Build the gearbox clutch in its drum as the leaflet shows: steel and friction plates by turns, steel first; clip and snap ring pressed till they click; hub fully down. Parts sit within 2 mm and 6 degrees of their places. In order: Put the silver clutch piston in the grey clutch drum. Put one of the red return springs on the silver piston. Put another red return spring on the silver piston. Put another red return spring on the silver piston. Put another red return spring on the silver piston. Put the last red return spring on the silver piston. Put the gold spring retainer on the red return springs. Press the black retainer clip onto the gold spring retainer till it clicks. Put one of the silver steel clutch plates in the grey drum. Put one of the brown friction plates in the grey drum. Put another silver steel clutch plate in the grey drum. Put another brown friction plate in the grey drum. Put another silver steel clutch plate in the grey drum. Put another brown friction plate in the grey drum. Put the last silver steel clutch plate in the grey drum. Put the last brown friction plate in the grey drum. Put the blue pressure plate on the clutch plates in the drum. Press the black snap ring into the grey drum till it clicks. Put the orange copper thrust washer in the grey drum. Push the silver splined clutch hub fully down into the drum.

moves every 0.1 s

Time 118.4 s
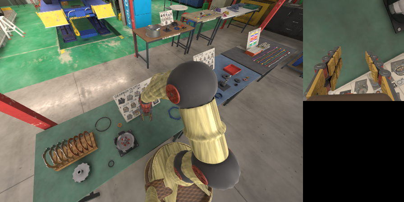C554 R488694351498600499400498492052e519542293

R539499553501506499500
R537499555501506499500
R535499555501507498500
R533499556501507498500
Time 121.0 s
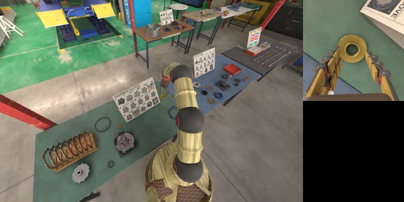C554 R531716437500600500403500525052e534585351

hold
R500510498
R501521497501501500500
R501525497
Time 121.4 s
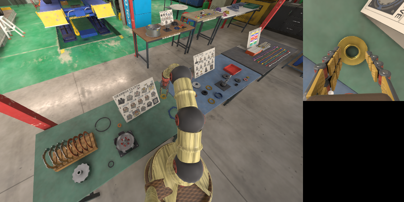C554 R531721437500600500403500525052e534588353

R501517498
R500508498500500500500
hold
hold
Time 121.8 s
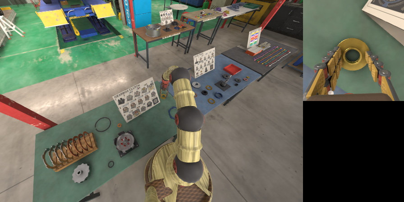C554 R531726436500600500403500526052e535590354

R501499498500500500460
R501499498500500500460
R501499498500500500460
hold
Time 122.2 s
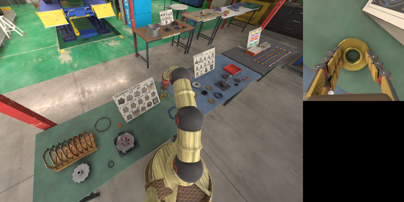C554 R531726436500600500403500526052e535590354

hold
R501499499500500500460
R500499499500500500460
R500499499500500500490
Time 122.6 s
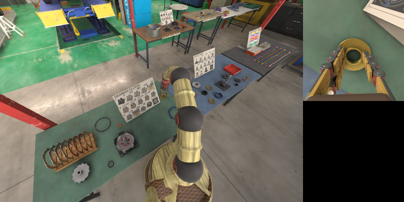C554 R531726436500600500403500526038e535590354

R500499499500500500490
R500499499500500500490
hold
R500496499
